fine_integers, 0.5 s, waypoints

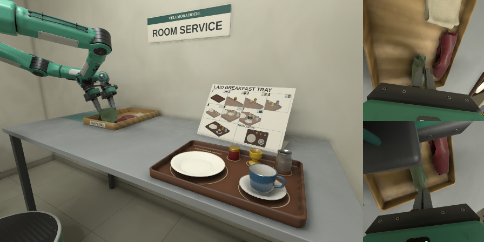R 565 -170 105, 10 -38 -92, -1 -93 38, 2. L 673 -169 103, -4 -38 -92, 1 -92 38, 7. Base. Camera -174 -1210 335, 83 49 -25, 51 -86 0
56498,-16989,10516,27512,188,1441,219,67293,-16907,10283,27503,-24,-513,705,0,0,0

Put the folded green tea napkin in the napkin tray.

56488,-12236,6340,27160,231,1374,0,67231,-12126,6121,27114,-30,-506,417,9,-10,-5
